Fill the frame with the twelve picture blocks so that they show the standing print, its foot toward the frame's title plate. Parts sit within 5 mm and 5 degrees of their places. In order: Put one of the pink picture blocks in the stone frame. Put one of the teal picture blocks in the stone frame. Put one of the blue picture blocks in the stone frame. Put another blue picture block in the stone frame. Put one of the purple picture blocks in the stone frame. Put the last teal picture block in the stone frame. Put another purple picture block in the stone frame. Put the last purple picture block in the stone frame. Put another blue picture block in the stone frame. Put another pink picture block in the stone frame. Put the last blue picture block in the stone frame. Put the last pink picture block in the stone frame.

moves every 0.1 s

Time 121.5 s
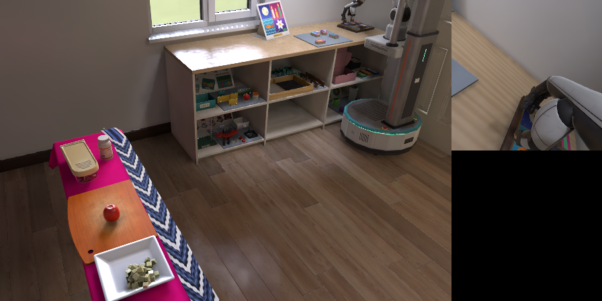C533 R781723999500600500449500586050t521531677i534602678m509602678r486557594l470555585e823595999

R451494487500501501500
R455495485
R459496484
R460497483500501501500
R460498481
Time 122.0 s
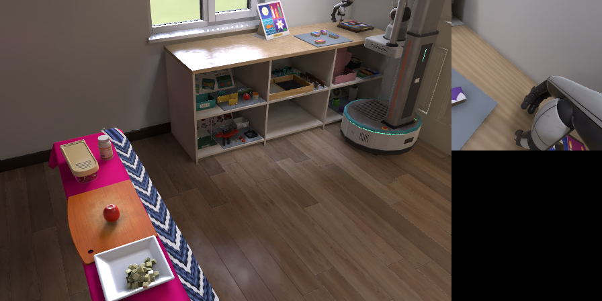C533 R754721999500600500451500587050t521531677i534602678m509602678r486557594l470555585e815595999

R459499477
R459500475500501501500
R458501471
R457502468500501501500
R456503464
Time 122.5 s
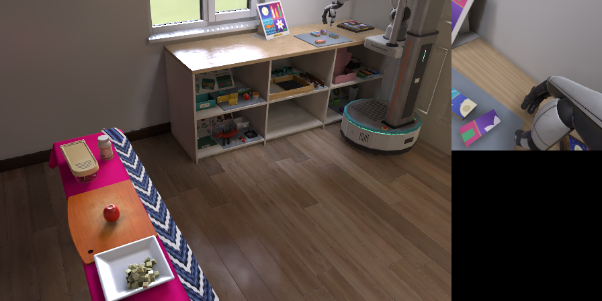C533 R730722999500600501452499588050t521531677i534602678m509602678r486557594l470555585e806596999

R456504462499501500500
R460504462
R465504466500501501500
R472504471
R480502478
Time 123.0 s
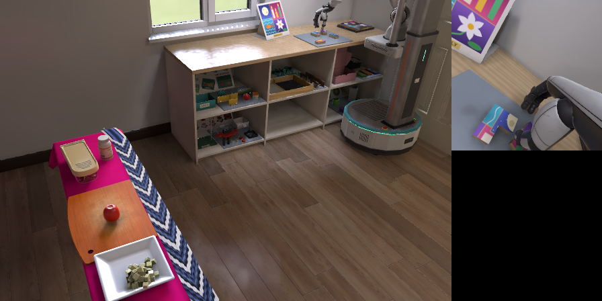C533 R710725999500600501454500589050t521531677i534602678m509602678r486557594l470555585e797599999

R487500485
R495500493499500500500
hold
hold
hold
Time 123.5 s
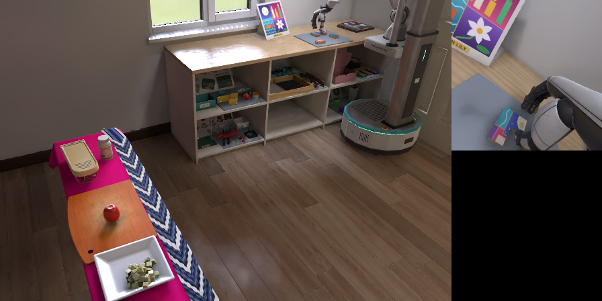C533 R705725999500600500454500589050t521531677i534602678m509602678r486557594l470555585e795599999

hold
hold
R502499501
hold
hold
hold
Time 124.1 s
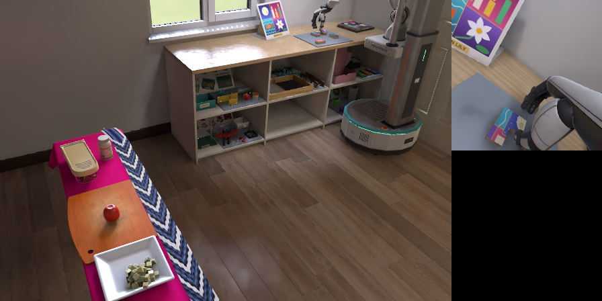C533 R705725999500600500454500589050t521531677i534602678m509602678r486557594l470555585e795599999

R501505499
R502512499
R502516499
R501514500
R501511499
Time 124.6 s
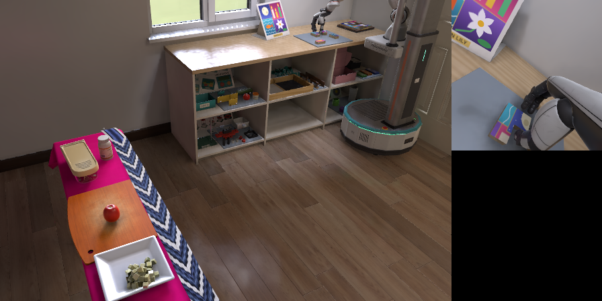C533 R705732999500600500454500589050t521531677i534602678m509602678r486557594l470555585e792601999

R501506499
R502503499
R502500500
hold
hold
Rt500503500i500496500m500497500
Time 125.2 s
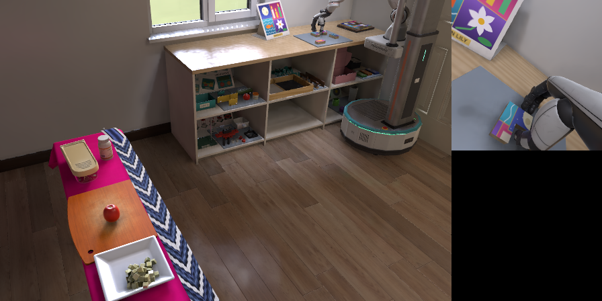C533 R705734999500600500454500589050t521531677i534602678m509602678r486557594l470555585e791602999

Rt500505500i500493500m500495500
Rm500495500
Rt500504500i500493500m500494500
Rt500504500i500493500m500495500
Rt500499500i500498499m500494500
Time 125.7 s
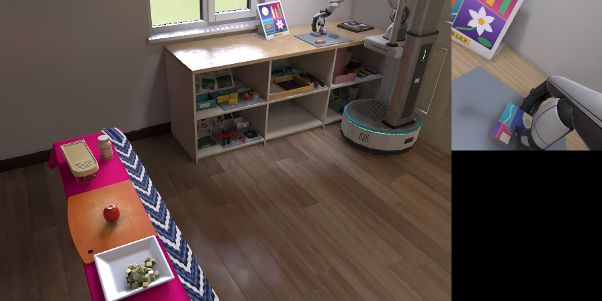C533 R705734999500600500454500589037t521536677i534593679m509594678r486557594l470555585e791602999

Rt500501500i499496499m500499500
Rt501506499i499495499m500499499r500500499l500500499
Rt501511498i499494499m500498498r500500496l500500496
Rt501512497i499494498m500496498l501500496
R501498500r500500496l501501496
R501493500t501511498i499493499r500500496l501501496
